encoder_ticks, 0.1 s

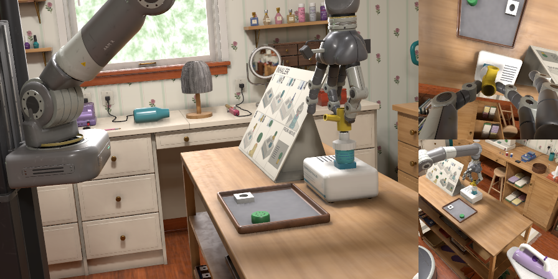R joints 31 47 37 58 -55 98 -136, 729 -147 198, 0 3 -100, -26 96 2, 24, tips 0 -24 175, 30 94 176, 0 23 177, -30 95 176. Torso joints 730. Base. Camera 396 -1305 399, 3 98 -20, 100 -4 -8
2398,2585,2463,2708,1425,3167,506,24,0,-24,175,30,94,176,0,23,177,-30,95,176,730,0,0,2048

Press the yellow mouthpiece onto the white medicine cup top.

2401,2585,2465,2719,1429,3153,517,9,0,2,164,30,94,176,0,-16,157,-30,96,176,730,0,0,2048
